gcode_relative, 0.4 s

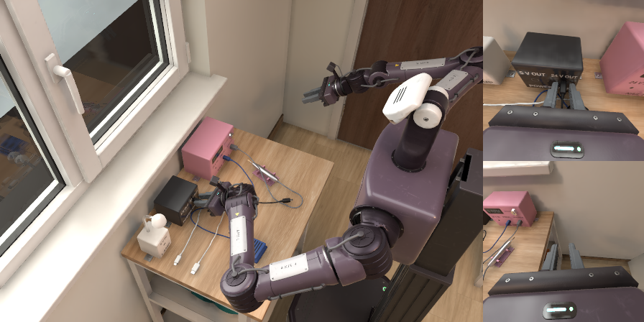R 440 -436 170, 81 13 -57, 16 -99 0, 22. L 617 68 55, 81 -1 -58, -1 -100 0, 22. Base. Camera 107 792 1309, 28 -57 -77, -90 -43 -1

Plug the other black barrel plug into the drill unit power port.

T2 G91 G1 X-16.7 Y-2.1 Z21.0 A0.1 B-0.4 C-4.0 S33.8
